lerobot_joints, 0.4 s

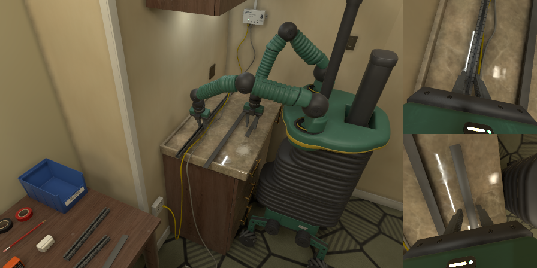R joints -22 43 8 121 -18 17 -45, 375 -23 64, 0 0 -100, -100 0 0, 40. L joints 13 72 28 59 -9 52 -89, 636 112 72, 1 -34 -94, -100 0 -1, 24. Torso joints 668. Base. Camera 77 1329 999, 34 -73 -60, -90 -43 1
{"right_j1.pos": -22.3, "right_j2.pos": 42.6, "right_j3.pos": 7.5, "right_j4.pos": 121.5, "right_j5.pos": -18.3, "right_j6.pos": 16.8, "right_j7.pos": -44.8, "right_grip.pos": 36, "left_j1.pos": 13.5, "left_j2.pos": 72.4, "left_j3.pos": 27.8, "left_j4.pos": 58.9, "left_j5.pos": -8.8, "left_j6.pos": 51.6, "left_j7.pos": -88.9, "left_grip.pos": 22, "t1.pos": 668.2, "forward.pos": 0.0, "left.pos": 0.0, "turn_left.pos": 0.0}

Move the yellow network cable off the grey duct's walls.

{"right_j1.pos": -9.4, "right_j2.pos": 36.6, "right_j3.pos": 11.5, "right_j4.pos": 119.8, "right_j5.pos": -18.5, "right_j6.pos": 24.7, "right_j7.pos": -54.8, "right_grip.pos": 36, "left_j1.pos": 13.4, "left_j2.pos": 72.8, "left_j3.pos": 28.0, "left_j4.pos": 58.2, "left_j5.pos": -8.9, "left_j6.pos": 52.3, "left_j7.pos": -89.7, "left_grip.pos": 13, "t1.pos": 668.2, "forward.pos": 0.1, "left.pos": 0.2, "turn_left.pos": 0.0}
